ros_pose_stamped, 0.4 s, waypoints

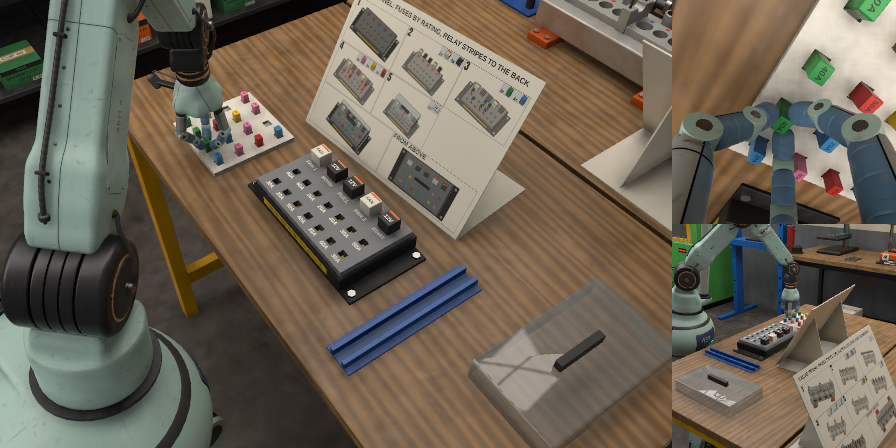R 374 303 35, 1 1 -100, 99 -17 0, 11, tips 0 -13 146, 11 6 146, -13 7 146. Base. Camera -138 -516 861, 48 45 -76, 68 -73 0
pose: {position: {x: 0.3741, y: 0.3025, z: 0.0347}, orientation: {x: -0.765, y: -0.644, z: -0.005, w: 0.001}}
gripper: {position: 0.0109}
thumb: {thumb_x: 0.0000, thumb_y: -0.0128, thumb_z: 0.1460}
index: {index_x: 0.0112, index_y: 0.0061, index_z: 0.1459}
middle: {middle_x: -0.0131, middle_y: 0.0069, middle_z: 0.1462}
base: {forward: 0.0000, left: 0.0000, turn_left: 0.000}

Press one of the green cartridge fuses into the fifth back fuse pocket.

pose: {position: {x: 0.3769, y: 0.2564, z: 0.0695}, orientation: {x: -0.767, y: -0.642, z: -0.005, w: 0.001}}
gripper: {position: 0.0000}
thumb: {thumb_x: 0.0000, thumb_y: -0.0062, thumb_z: 0.1426}
index: {index_x: 0.0029, index_y: 0.0017, index_z: 0.1416}
middle: {middle_x: -0.0033, middle_y: 0.0017, middle_z: 0.1408}
